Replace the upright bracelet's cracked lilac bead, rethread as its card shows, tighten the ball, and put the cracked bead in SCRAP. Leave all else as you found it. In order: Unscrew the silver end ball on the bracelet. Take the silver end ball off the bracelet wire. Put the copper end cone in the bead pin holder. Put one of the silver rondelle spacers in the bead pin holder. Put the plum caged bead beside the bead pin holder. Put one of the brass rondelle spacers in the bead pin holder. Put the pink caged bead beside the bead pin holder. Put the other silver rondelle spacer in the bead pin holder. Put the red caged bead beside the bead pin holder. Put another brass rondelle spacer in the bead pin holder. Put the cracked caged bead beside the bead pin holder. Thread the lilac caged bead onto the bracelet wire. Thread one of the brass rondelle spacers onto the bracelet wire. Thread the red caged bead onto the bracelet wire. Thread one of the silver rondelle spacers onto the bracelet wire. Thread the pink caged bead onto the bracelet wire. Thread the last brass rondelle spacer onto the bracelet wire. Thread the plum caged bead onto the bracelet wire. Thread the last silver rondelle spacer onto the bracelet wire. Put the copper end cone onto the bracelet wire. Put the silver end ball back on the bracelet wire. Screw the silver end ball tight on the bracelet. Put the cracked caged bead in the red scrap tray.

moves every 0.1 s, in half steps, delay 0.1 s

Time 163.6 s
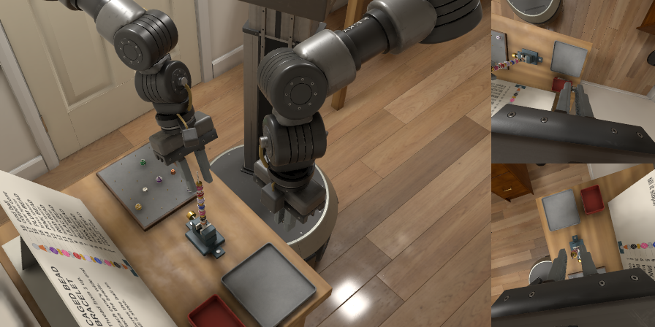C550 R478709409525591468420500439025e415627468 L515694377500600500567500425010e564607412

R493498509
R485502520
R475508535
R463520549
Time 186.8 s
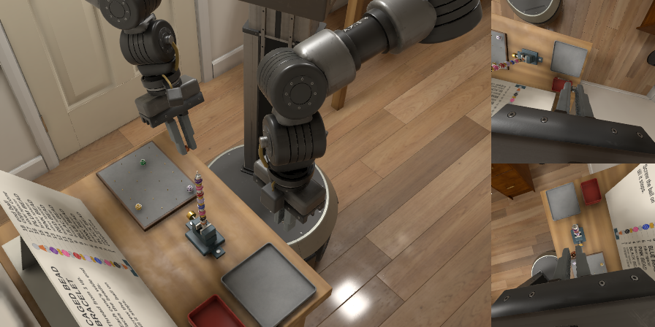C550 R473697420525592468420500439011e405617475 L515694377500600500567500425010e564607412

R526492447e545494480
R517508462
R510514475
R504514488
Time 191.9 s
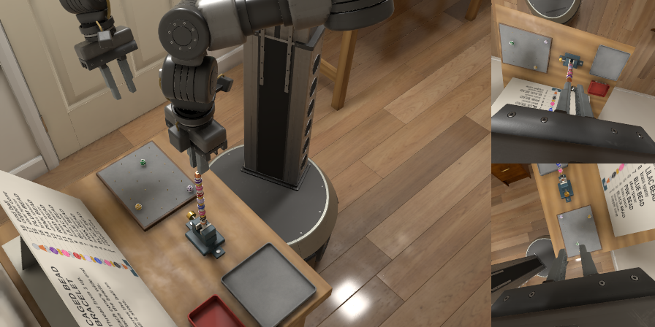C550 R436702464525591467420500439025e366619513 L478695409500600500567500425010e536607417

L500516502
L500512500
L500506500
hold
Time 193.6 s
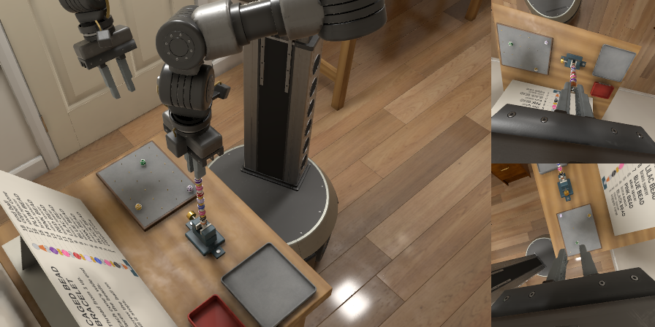C550 R435702465525591468420500439025e366619513 L477700410500600500560500420010e534610417

L502502500500610500500e492476511
L502502500500616500500
L502502498500616500500
L502502498500616500500e490474515
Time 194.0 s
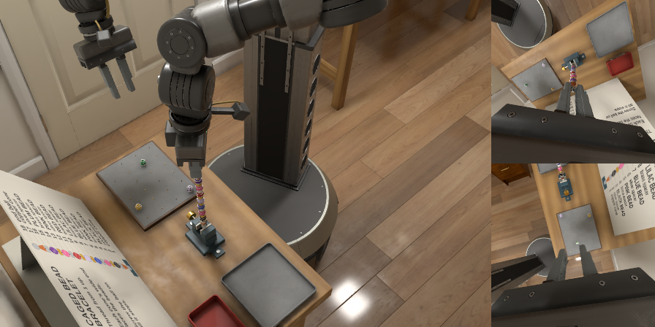C550 R435702465525591468420500440025e366619513 L476700410500600500488500401010e533606419

L502502498498614500500
L500502498498616500500
L500502498498616500500e495490505
L501502496500616502500e500498500
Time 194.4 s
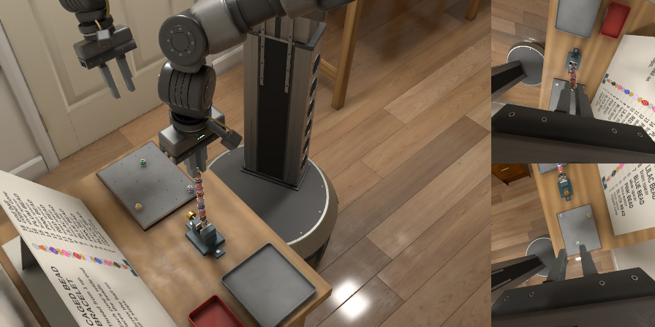C550 R435702465525591468420500439025e366619513 L477700410500600500419500442010e531601421

L501502496500618502500e500500500
L501502496498616502500e500504498
L499502496498616502500
L499502496500616502500e500502498
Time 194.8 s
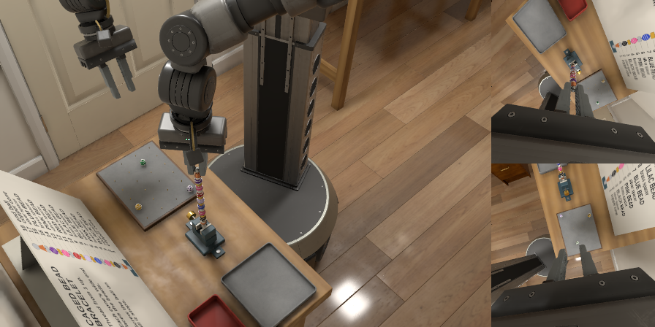C550 R435702465525591468420500439025e366619513 L477700410500600501402500521010e531601422

L499502496500616502500
L498502498498616502500e500504498
L498502498498616502500e502504498
L496502497500616502500e500504498
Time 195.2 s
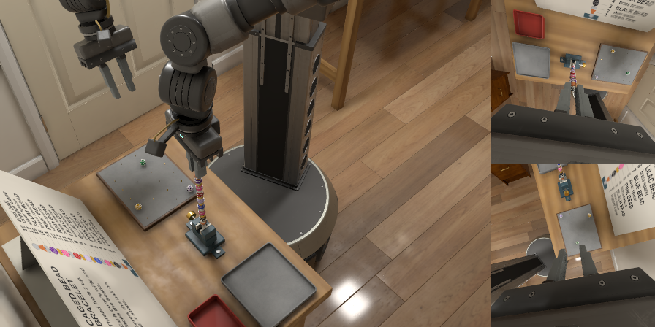C550 R435702465525591468420500439025e366619513 L477700410500600500450500586010e531600422

L496502497500616502500e500504498
L496502499500616502500e500502498
L496502499500618502500e500502498
L496502499500616502500e500504498
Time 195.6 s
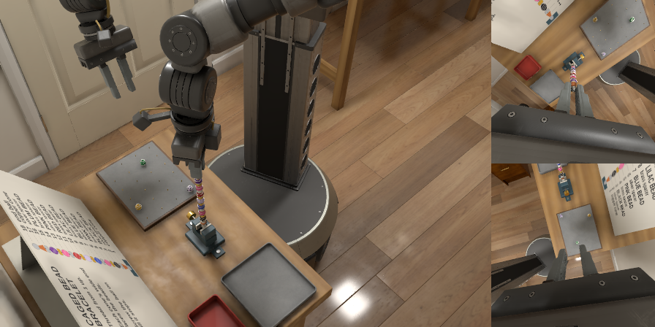C550 R436702465525591468420500439025e366619513 L477700410500600500530500595010e531600422

L496502499500616502500e500502500
L498502502500606502500
L498502502500592500500
L498500502500558500500
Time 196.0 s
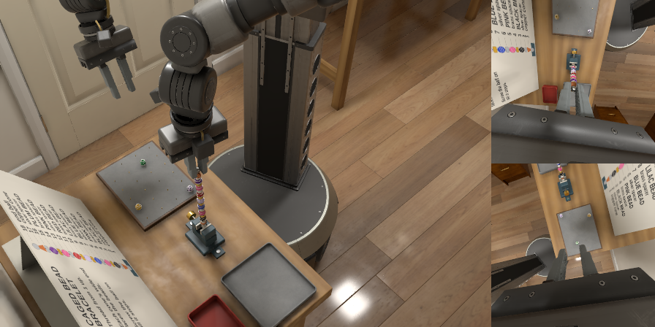C550 R435702465525591468420500439025e366619513 L477700410500600500589500545010e531600422

L498498502
L498496502
L498496502500500500500
hold
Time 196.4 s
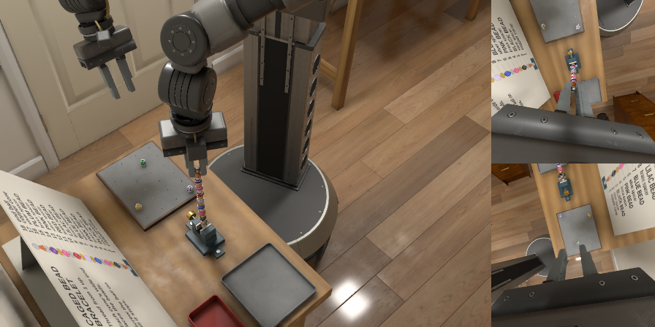C550 R435702465525591468420500440025e366619513 L477700410500600500598500521010e530598423

hold
L500498502
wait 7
L500500502500500500514
hold
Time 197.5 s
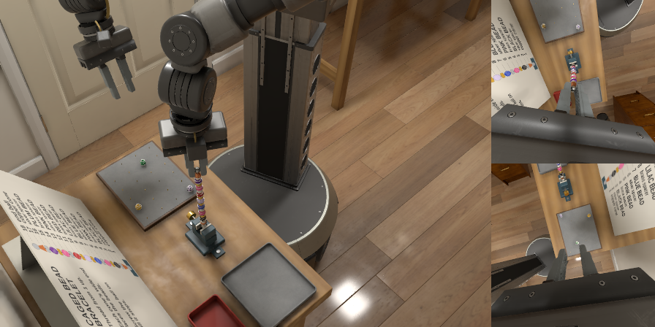C550 R435702465525591468420500439025e366619513 L477700410500600500598500521010e530598423

hold
hold
hold
L500498498500478500500
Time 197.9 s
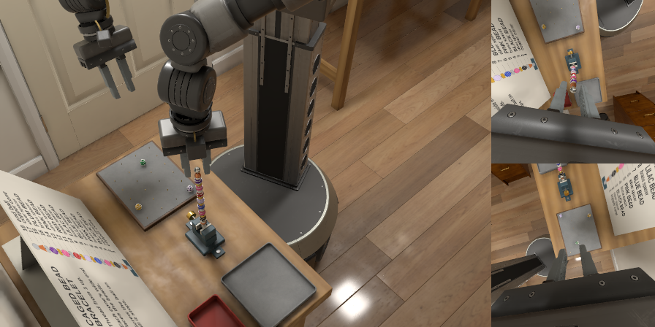C550 R435702465525591468420500440025e366619513 L477700410500600500598500521024e530598423

L500498498502442500500
L500498500502410500500
L500500500500394500500
L500500500500386500500
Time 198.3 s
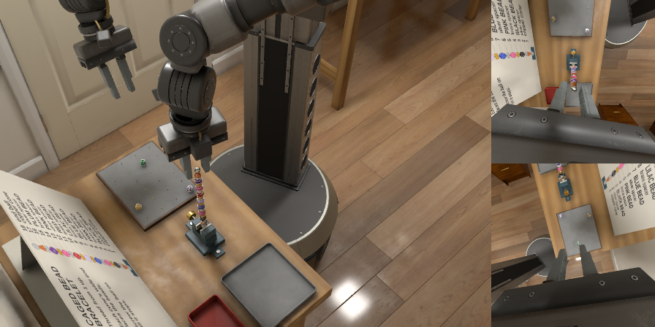C550 R435702465525591468420500439025e366619513 L477700410500600501584500554024e532600422

L500500500500382500500
L502500500500382500500
L500500500500384498500
L500500500502384500500
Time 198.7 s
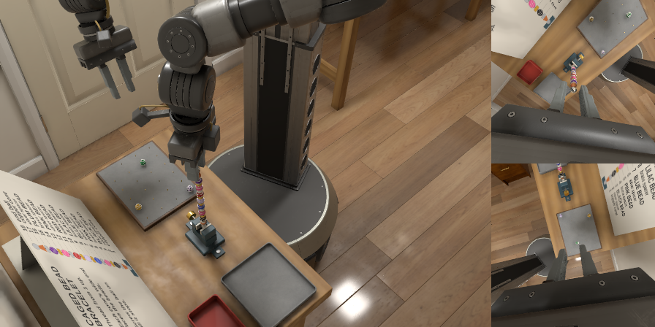C550 R435702465525591468420500439025e366619513 L477700410499600500518500598024e534606419

L500500500500384500500e503520492
L502500500500384500500
L500500502500384498500e498504500
L500500500502384500500e498500500
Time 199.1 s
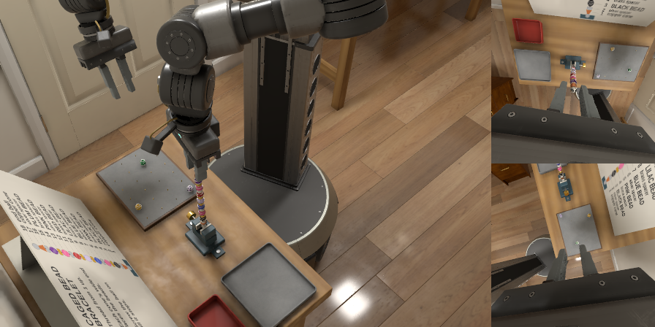C550 R435702465525591468420500440025e366619513 L477700410499600500440500580024e535611417

L500498500500384500500e498494502
L500500500500384500500e500502500
L500500500500382498500e498500502
L500500500502384500500e500502500
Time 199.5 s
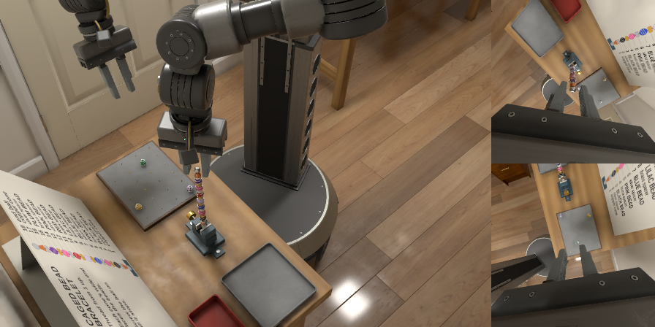C550 R435702465525591468420500440025e366619513 L477700410500600500400500509024e535610417

L500500500500382500500e502496500
L502500500500382500500e498502500
L500500500500384500500e498496502
L500500500502384500500
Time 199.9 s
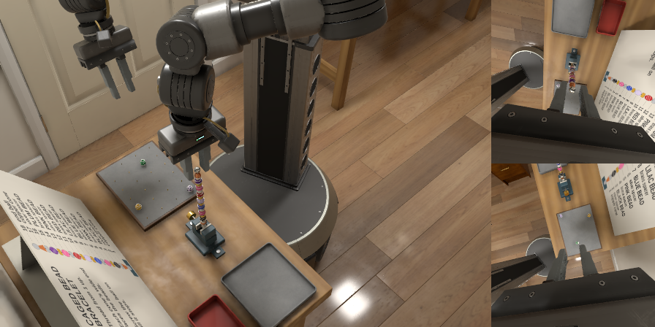C550 R435702465525591468420500439025e366619513 L477700410500600500426500432024e535610417

L500500502502384500500e500498500
L502500500502384500500e500500500
L502500500500384498500e497492504
L500500500500390498500
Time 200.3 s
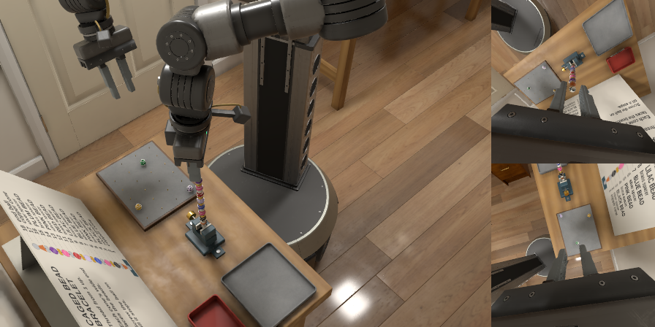C550 R435702465525591468420500439025e366619513 L477700410499600500500500400024e535610417

L500500502500398500500e498502500
L500500500502426500500e502496500
L502500500500466500500
L500500500500492500500
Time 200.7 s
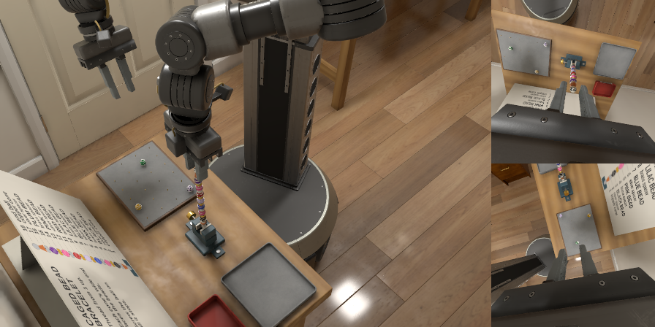C550 R435702465525591468420500439025e366619513 L477700410500600501564500423024e534610417

L500500500500500500475
hold
hold
hold
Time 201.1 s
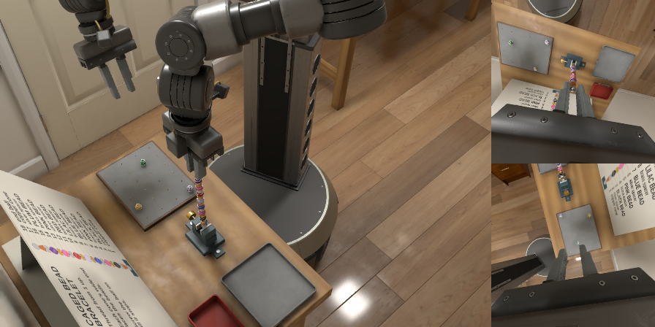C550 R435702465525591468420500440025e366619513 L477700410500600501567500426011e534610417

hold
L502500500500524500500
L502500500500560500500
L502500500500590500500e497478510
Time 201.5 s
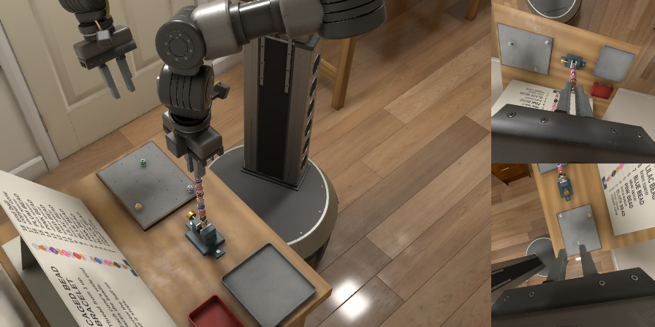C550 R435702465525591468420500439025e366619513 L477700410500600501563500422010e534610417

L502500500500606500500
L502500500498616500500
L502500498498616500500e492472513
L502500498500616500500
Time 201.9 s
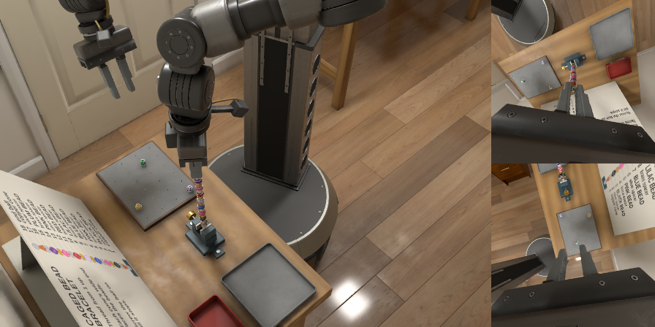C550 R435702465525591468420500440025e366619513 L476700410500600501496501400010e533606419

L502500498500616500500
L502500498498616502500
L501500496498618502500e495486509
L501500496498616500500e498498502
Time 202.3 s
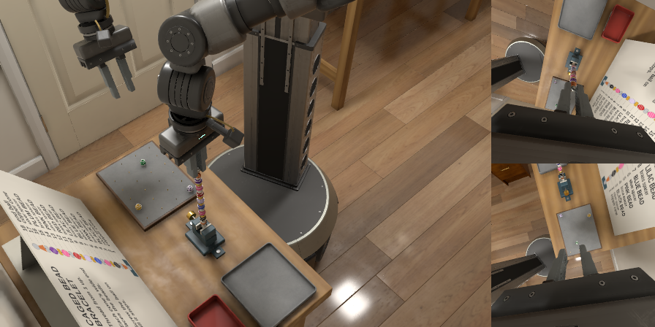C550 R435702465525591468420500440025e366619513 L477700410500600501424500436010e532601421

L501500496498616500500
L501500496500616502500e502500498
L499500496500616502500e505504497
L499500496498618502500
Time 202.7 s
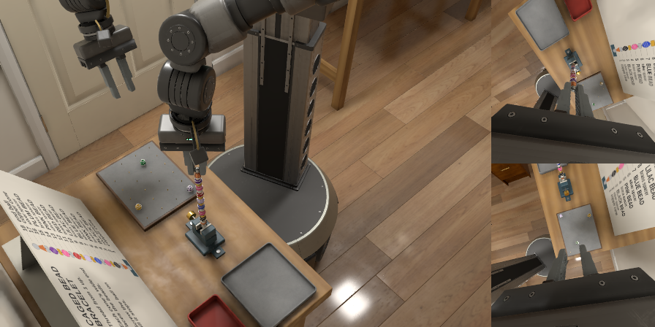C550 R435702465525591468420500439025e366619513 L477700411500600501400500502010e531600422

L499500496498616502500e502502498
L497500495500614502500
L497500495500618502500e502502498
L496500497500618502500e502498500
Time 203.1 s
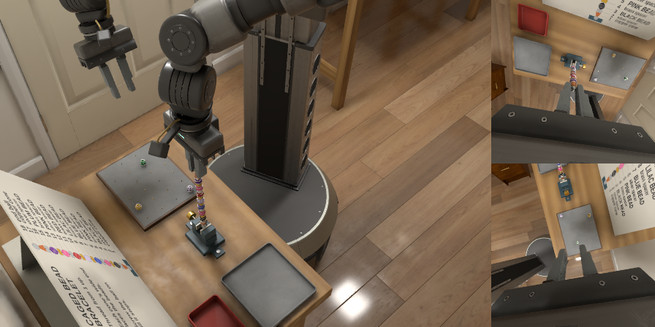C550 R435702465525591468420500439025e366619513 L477700410500600501442500581010e531600422

L496500497500616502500e502502498
L496500497500616502500e502502498
L496500499500618502500e502500498
L496500499500616502500e502502498
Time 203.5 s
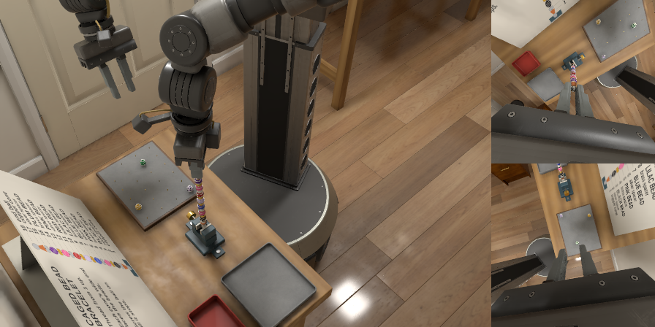C550 R435702465525591468420500439025e366619513 L477700410500600500522500598010e531600422

L496500499500616502500e500500500
L496500499500610502500e502504498
L496500501500602500500
L498500502500574500500
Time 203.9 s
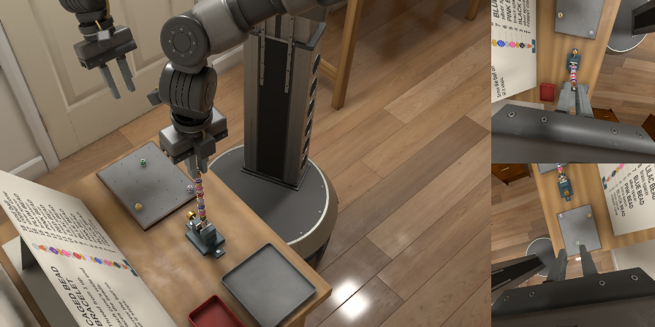C550 R435702465525591468420500440025e366619513 L477700410500600500586500551010e531600422

L498500502500536500500
hold
hold
L498500502500500502515
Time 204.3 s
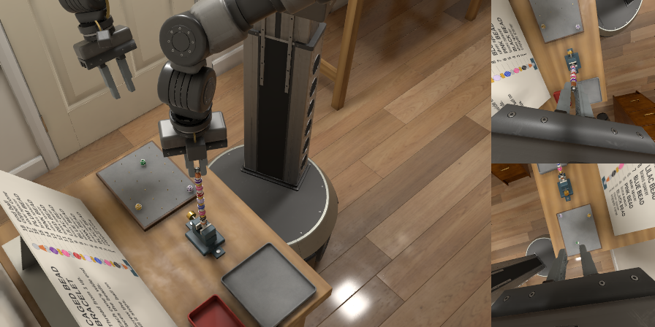C550 R435702465525591468420500440025e366619513 L477700410500600500598500520010e531599423

hold
hold
hold
L500500500500490500500
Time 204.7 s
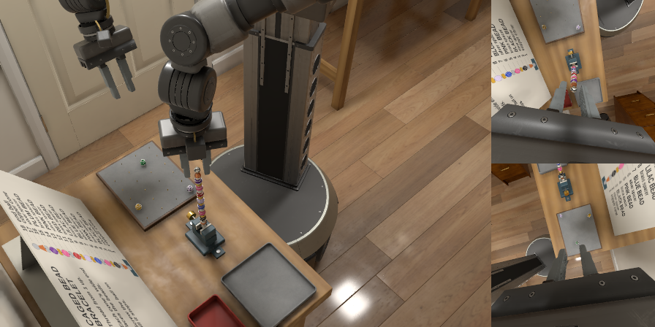C550 R435702465525591468420500440025e366619513 L477700410499600500598501520025e531599423

L502500500500458500500
L502500500500424500500
L502500500502402500500
L500498498502390500500
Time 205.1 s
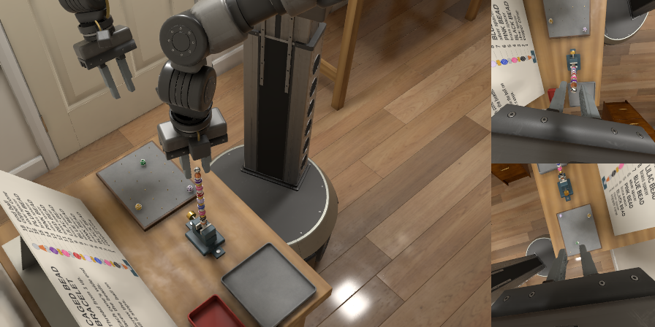C550 R435702465525591468420500440025e366619513 L477700410499600500589501546025e532601421

L500498498500384498500
L500500500500384498500
L500502502500384500500
L500500500500384500500
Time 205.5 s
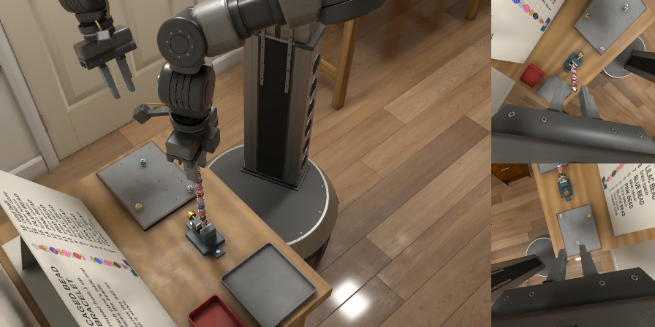C550 R435702465525591468420500439025e366619513 L477700410500600500528500596025e533606419

L500500500500384500500
L500500500500386500500e503508496
L502500500500386498500e500500500
L500498500500384498500e495494503
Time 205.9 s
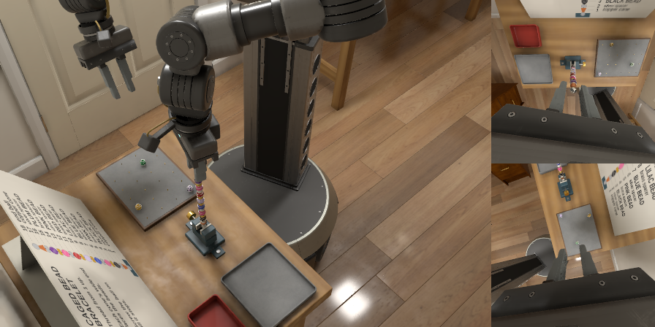C550 R435702465525591468420500439025e366619513 L477700410500600500457500590025e535611417

L500500502500384500500
L500500500500386500500e500500500
L502500500500384500500e498498502
L500498500500382498500e495494503
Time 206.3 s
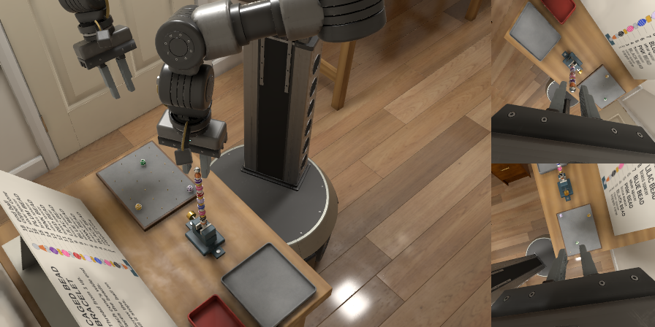C550 R435702465525591468420500439025e366619513 L477700410500600500402500520025e535611417

L500500502500384500500e498502500
L500500500500382500500e500498500
L502500500500384500500e500502500
L500498500500384500500e502498500
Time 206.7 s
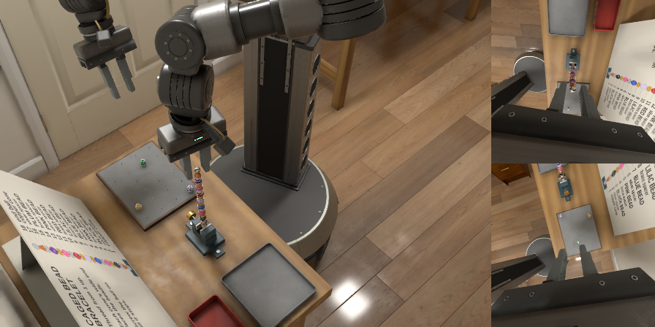C550 R435702465525591468420500439025e366619513 L477700410500600500420500441025e534610417

L500500500502382500500e500500500
L500500500502384500500e500498500
L500500500500384500500e500504498
L500500500500386500500e500500500
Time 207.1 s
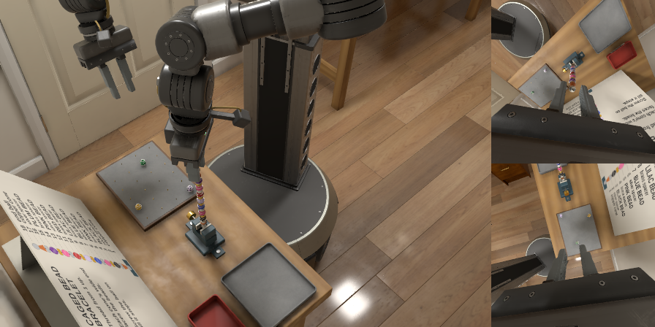C550 R435702465525591468420500439025e366619513 L477700410500600501490501400025e534610417

L500500500500394500500e500500500
L502500500500410500500
L502500500500446500500
hold
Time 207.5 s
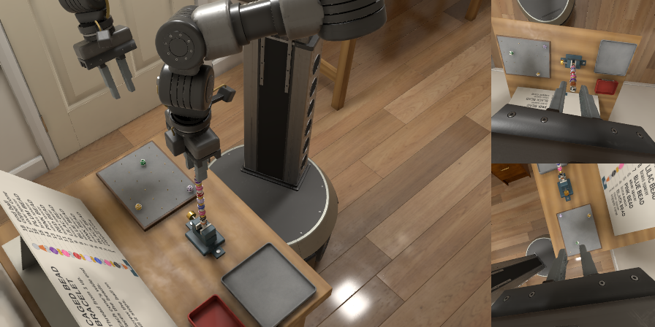C550 R435702465525591468420500439025e366619513 L477700410500600500560500420025e535611416

L500500500
L500500502502500500475
hold
L500500500
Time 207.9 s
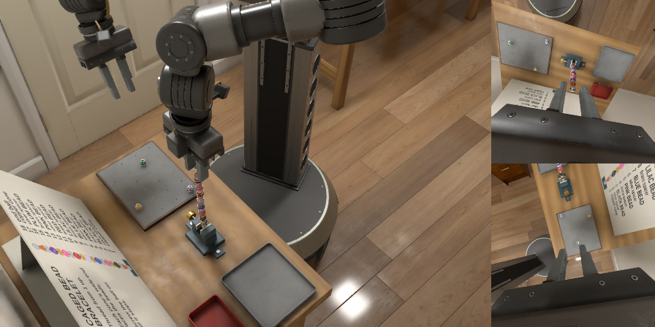C550 R435702465525591468420500439025e366619513 L477700410500600501567501426025e535612416

hold
L500498500498510500500
L500498500498542500500
L500498500500576500500e495478509
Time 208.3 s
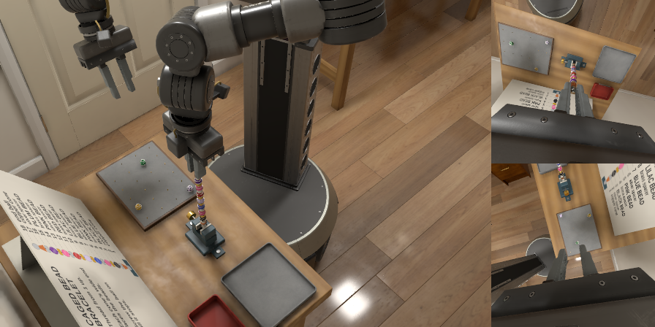C550 R435702465525591468420500439025e366619513 L477700410500600501565501424010e535612416

L500498500500600500500
L500500498498612500500
L500500498498616500500e492472513
L500500498500616500500
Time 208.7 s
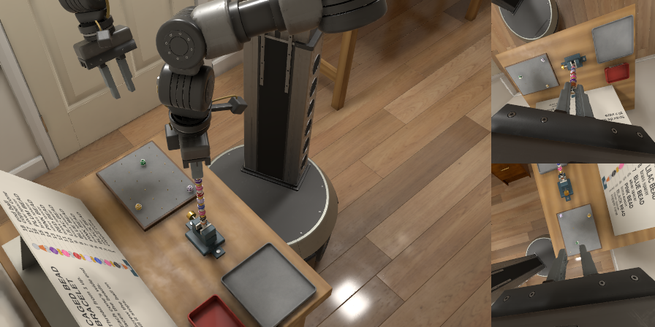C550 R435702465525591468420500439025e366619513 L477700410500600501506501400010e534608418

L500500498500616500500
L500500498500616502500
L500500498498616502500e492472515
L500500498498616502500e495482509
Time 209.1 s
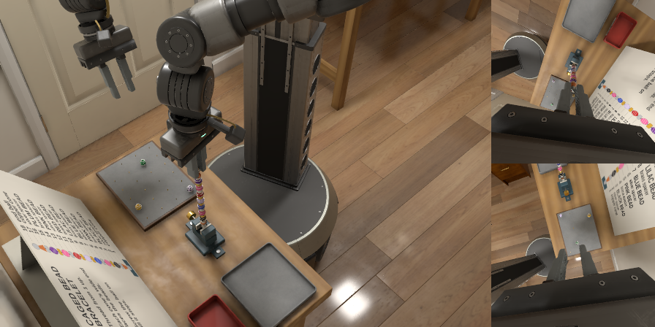C550 R435702465525591468420500439025e366619513 L477700410501600501438501421010e532603420

L500498498498616500500e497492506
L500498498500616500500e500500500
L499498496500616502500e502500498
L498498498500616502500
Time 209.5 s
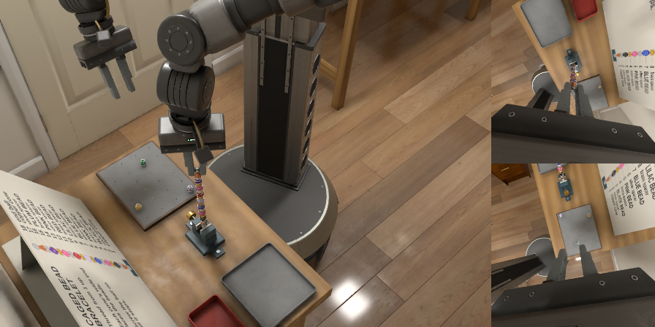C550 R435702465525591468420500439025e366619513 L477700410501600500400501492010e531601422

L498498498500618502500e502502498
L498498498500616502500
L498498498500616502500e506502497
L498498498500618502500
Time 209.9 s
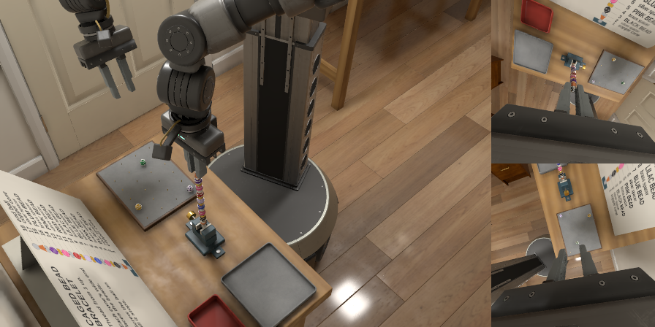C550 R435702465525591468420500439025e366619513 L477700410501600500427501568010e531600422

L498498498500618502500e502500498
L498498498500616502500e505502497
L498498498500616502500e502500498
L498498498500616502500e502502498
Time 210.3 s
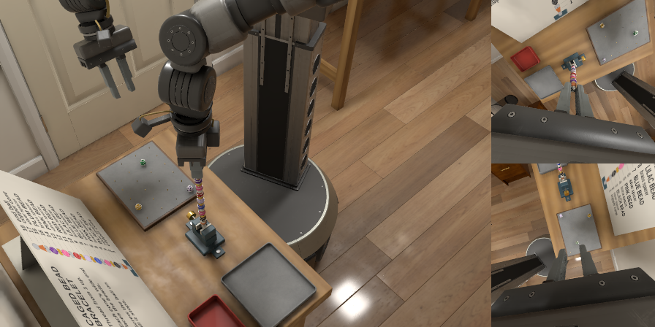C550 R435702465525591468420500439025e366619513 L477700410500600500512500599010e531600422

L498498500500618500500e500502500
L498498500500614500500e500500500
L498498500500606502500
L498498500500590502500
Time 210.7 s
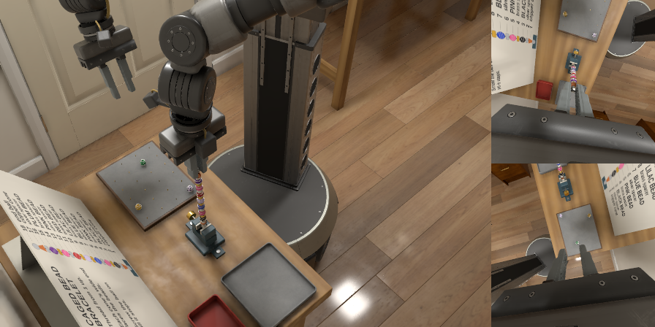C550 R435702465525591468420500439025e366619513 L477700410500600500581500559010e531600422

L498498500500554500500
L498498500500520500500
hold
hold
